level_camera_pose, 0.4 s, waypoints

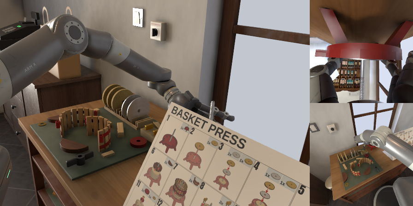R 181 438 797, 56 51 -65, 76 -1 65, 110, tips 0 -65 176, 30 126 155, 0 69 179, -30 126 156. Base. Camera 1316, 1 38 93, 100 -3 0
R545609449556551435576499565110t500500500i500500500m500500500r500500500 B500500500

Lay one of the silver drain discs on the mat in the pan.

R544600450556553436576500565128t500489500i500499501m500507500r500499501
